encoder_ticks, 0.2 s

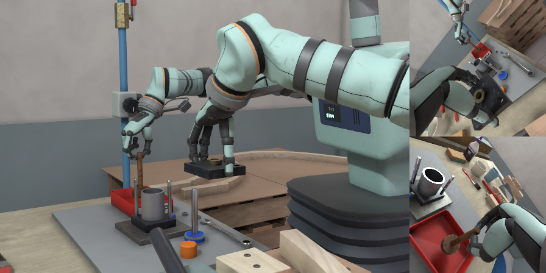R joints 69 68 -56 112 85 -72 57, 536 -179 132, 0 0 -100, 90 44 0, 2, tips 14 27 92, 15 45 93, 5 38 53. L joints 61 71 -35 108 129 -86 -2, 477 202 195, 0 0 -100, -28 96 0, 67, tips 12 0 106, 20 -79 106, 6 -79 106. Torso joints 222. Base. Camera 705 865 346, -30 -94 -15, -95 31 0
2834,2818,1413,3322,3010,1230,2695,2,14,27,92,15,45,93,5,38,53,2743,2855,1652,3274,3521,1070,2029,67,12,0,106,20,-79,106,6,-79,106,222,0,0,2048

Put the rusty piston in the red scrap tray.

2810,2804,1406,3319,2971,1249,2697,0,17,43,83,19,30,82,5,38,53,2744,2856,1652,3275,3522,1070,2029,52,12,-8,107,20,-74,106,5,-75,105,222,0,0,2048
